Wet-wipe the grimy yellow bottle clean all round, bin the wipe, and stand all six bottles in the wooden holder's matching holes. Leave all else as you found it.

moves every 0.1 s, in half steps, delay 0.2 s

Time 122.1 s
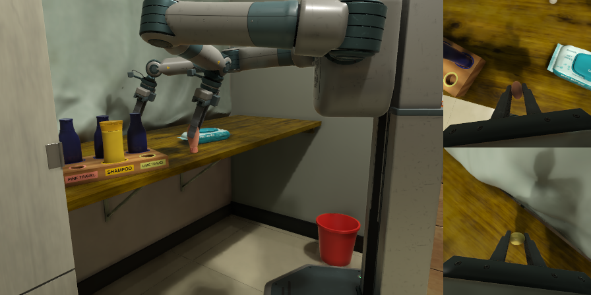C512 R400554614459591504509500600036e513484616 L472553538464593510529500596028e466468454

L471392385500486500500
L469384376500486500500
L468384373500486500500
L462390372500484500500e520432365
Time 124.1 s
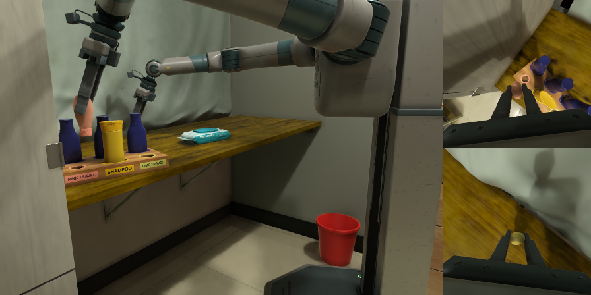C512 R400554613459591504509500600036e513484616 L411523454464593496490500600028e476458382

L475562531e476530550
L489540518501498502500
L497526510
L501514504
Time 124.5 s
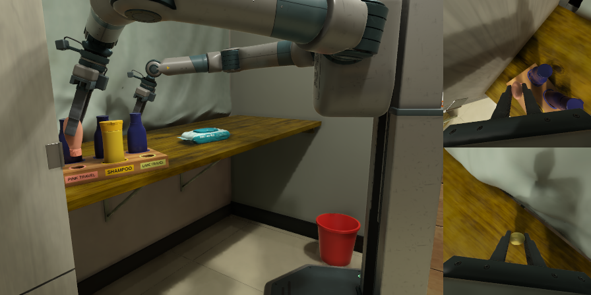C512 R400554613459591504509500600036e513484616 L401537460464593494485501599028e471464392

hold
hold
hold
hold
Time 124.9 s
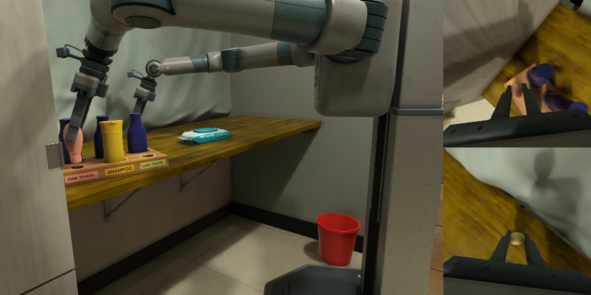C512 R400554613459591504509500600036e513484616 L401541461463593494484500599028e470466393

hold
hold
L504498501
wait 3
R514492487 L502502501
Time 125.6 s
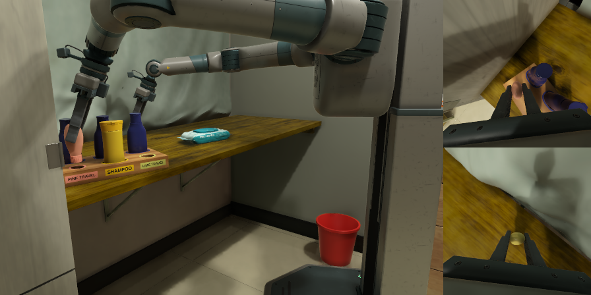C512 R400554613459591504509500600036e513484616 L401541462463593494484500599028e470466393

R526484472e511484513 L502506501
R549470447500502500500 L502514501498500499500
R571456422500504500500 L502522499
R591448400500506500500 L504528499
R603442387500506500500 L502528499
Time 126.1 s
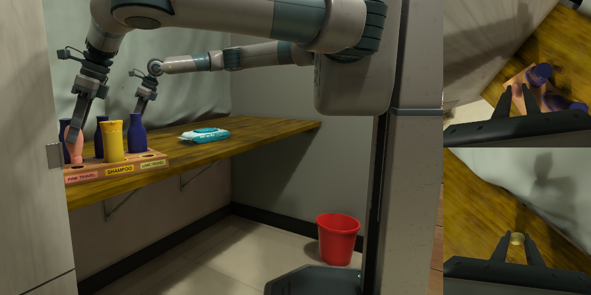C512 R403552610459591504509500600036e516482619 L401542462463593494484500599028e470466393

R609440378500506500500 L502522499
R611440372498506499500 L501516498
R606446367499506498500e504462501
R596454360499506498500
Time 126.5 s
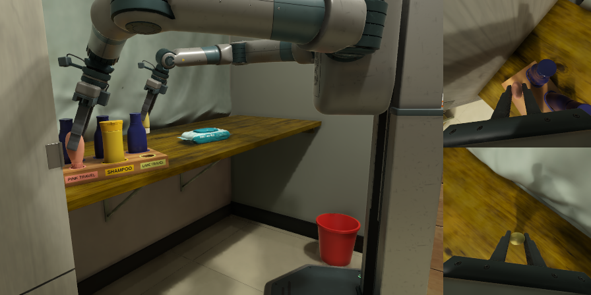C512 R418544593458591506513499599036e523476627 L401546462464593493484501599028e469468394

R584470351501508498500 L502500499
R572482341501508498500
R563490335e430486429
R560496332498506499500e423486415
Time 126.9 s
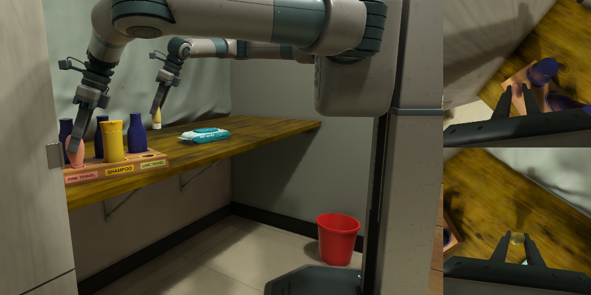C512 R434536571459591507516500599036e523470626 L401548462464593493484501599028e469470394

R558498331498506499500
R558498331500508500500
R558496331
R558498331500506500500
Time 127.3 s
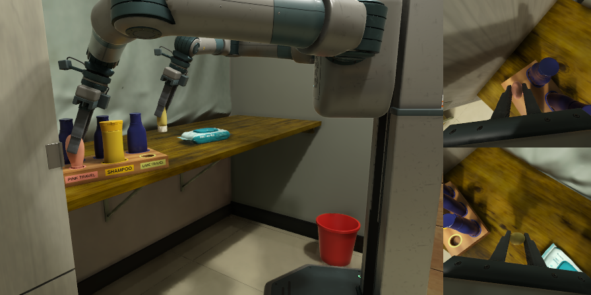C512 R444536545459591509520500598036e511468614 L401548462464593493484501599028e469470394

R553498334498506499500e426494358
R541498341498508499500
R509498358
R474500379500506500500
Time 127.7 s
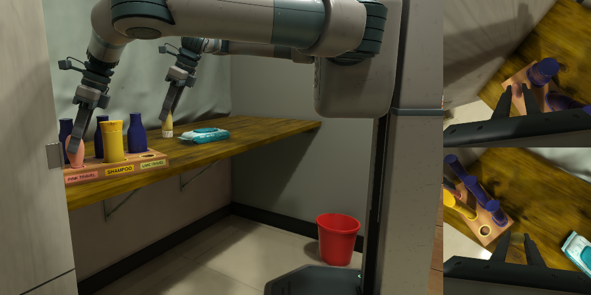C512 R453536517459591510524500597036e498467593 L401548461464593494484501599028e469470394

R439504409500506500500
R422510438
R431516463
R451522481498502501500
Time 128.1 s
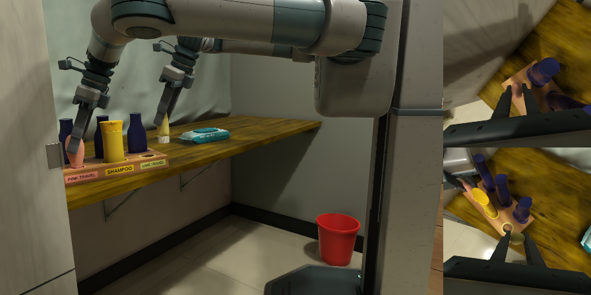C512 R451536496460591512528499596036e491467572 L401548461464593494484501599028e469470394

R473520493
R488516499
hold
R499504502
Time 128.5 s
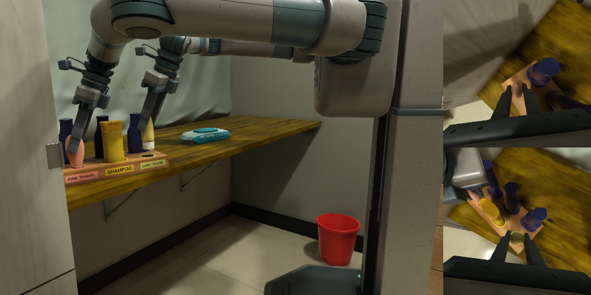C512 R442539491461591513529500596036e489470565 L401548461464593494484501599028e469470394

R501500502
hold
hold
hold
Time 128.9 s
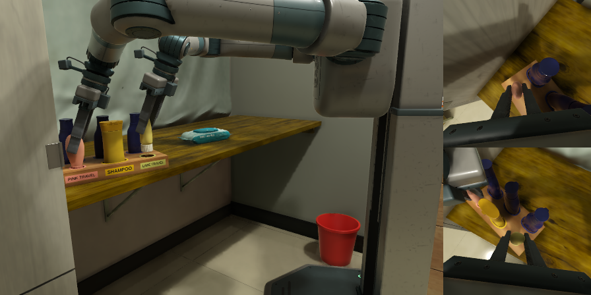C512 R441540491460591512529500596036e489471565 L401548461464593494484501599028e469470394

hold
R503498503
R503498505
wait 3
R503502503 L502498501500500500532
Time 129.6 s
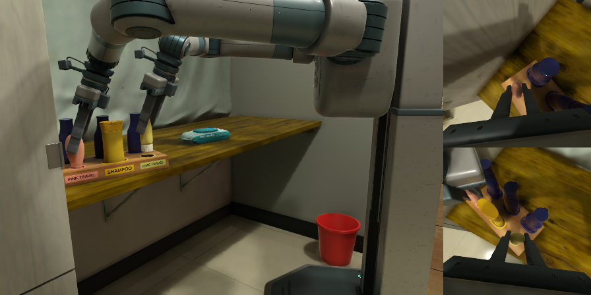C512 R441541491460591512529500596036e489471565 L401548461464593494484501599028e469470394

R503506503 L502496501
R503516505 L504492501
R501524502 L505484503
R501530502501500498500 L508468502
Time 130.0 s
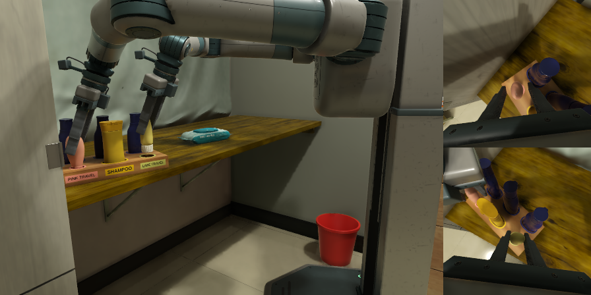C512 R441541492460591512529500596036e489471565 L401548461464593494484501599060e469470394

R503530503 L512448503
R503524503 L514422504
R504518501 L513402506
L500384506
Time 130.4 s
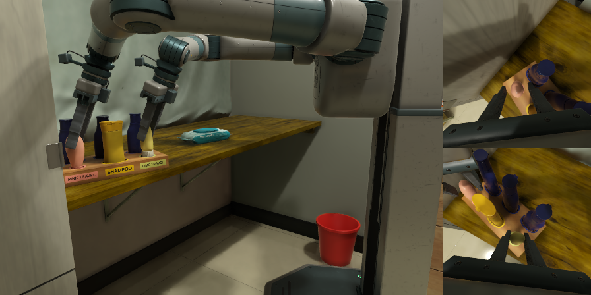C512 R441546492461591512529500596036e489474565 L402543461464593494484501599060e469468393

L481376509
R501502502 L455382513
R501500502 L436396516
L435420518
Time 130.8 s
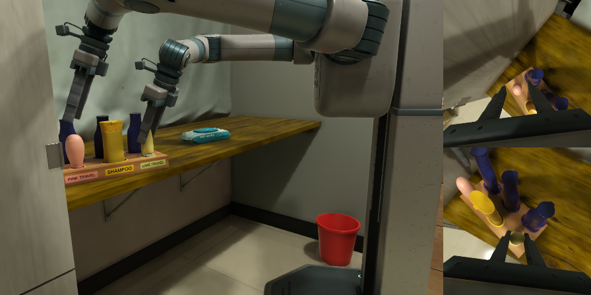C512 R441548492461591512529500596036e489476565 L401525462464593494485501599060e471460394

L444444514
L466468510
L484484506
hold
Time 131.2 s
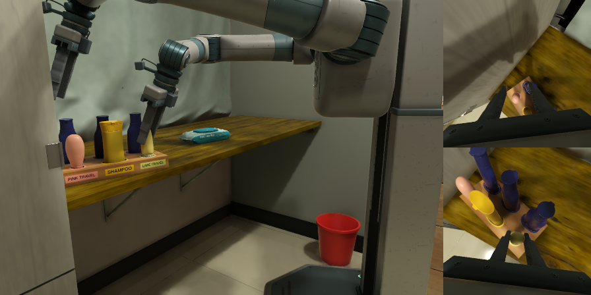C512 R441548492461591512529500596036e489476565 L391513465464593494484501599060e469454402

hold
hold
hold
hold
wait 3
